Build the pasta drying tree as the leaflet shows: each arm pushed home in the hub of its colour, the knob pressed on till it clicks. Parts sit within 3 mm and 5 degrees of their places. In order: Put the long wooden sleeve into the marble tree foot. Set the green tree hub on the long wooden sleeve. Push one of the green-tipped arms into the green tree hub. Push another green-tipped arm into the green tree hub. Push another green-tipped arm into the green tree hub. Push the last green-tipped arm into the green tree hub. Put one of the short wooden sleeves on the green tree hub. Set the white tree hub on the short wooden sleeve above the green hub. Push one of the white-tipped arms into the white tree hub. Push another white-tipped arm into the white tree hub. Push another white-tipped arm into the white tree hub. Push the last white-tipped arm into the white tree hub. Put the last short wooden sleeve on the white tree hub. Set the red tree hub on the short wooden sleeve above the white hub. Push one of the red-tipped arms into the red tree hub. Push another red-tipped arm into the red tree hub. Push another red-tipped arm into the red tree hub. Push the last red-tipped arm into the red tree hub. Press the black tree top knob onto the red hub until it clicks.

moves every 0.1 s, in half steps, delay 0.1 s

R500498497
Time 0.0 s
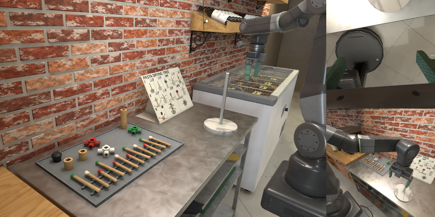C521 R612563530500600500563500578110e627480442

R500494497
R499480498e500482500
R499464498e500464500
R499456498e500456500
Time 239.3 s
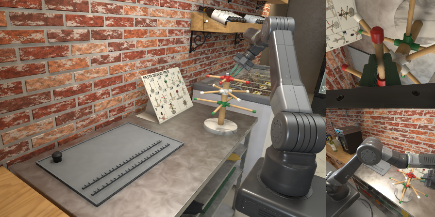C521 R600572577443582496575550456011e613505490

R491498481
R493498487
hold
hold
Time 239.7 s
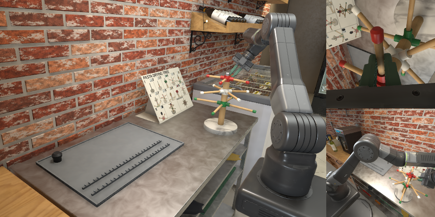C521 R598572574443582496575550456011e612502487

hold
hold
hold
R498498494
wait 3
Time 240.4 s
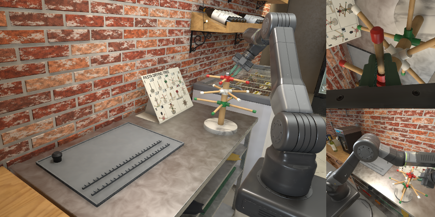C521 R598572574443582496575550456011e611502487

R499498496500500500515
hold
hold
hold
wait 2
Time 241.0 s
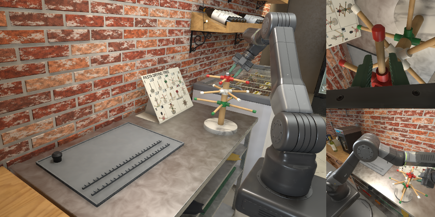C521 R598572574443582496575550456026e611502487

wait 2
R510482497
R520468498
R521462495499500498500
R512466489496498495500
R492464469491496487500
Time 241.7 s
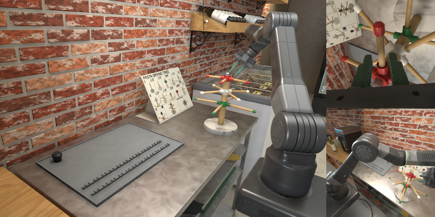C521 R601567574443582496575549456026e613501486

R471460447483494480500
R446460423478490474500
R427470410476484473532
R411484409475480476500
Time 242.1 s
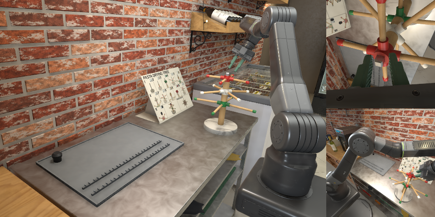C521 R595559564455588484582534455026e606496481

R405498413478476479500
R401512421480472482500
R397520426485468486500
R396528432487468489500
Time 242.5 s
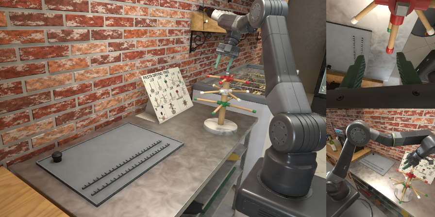C521 R576559546474589464593513466058e593491475

R397530436491468491500
R397534439494466495500
R395536440498466497500
R396536442499468498500
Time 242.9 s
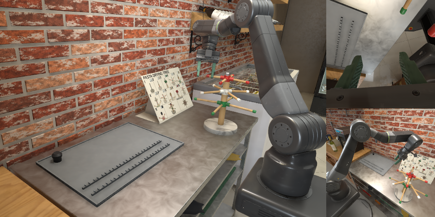C521 R553565532491588453599505490058e579492471

R396536442500468500500
R396538445504468502500
R394538446507470503500
R394538446508470504500
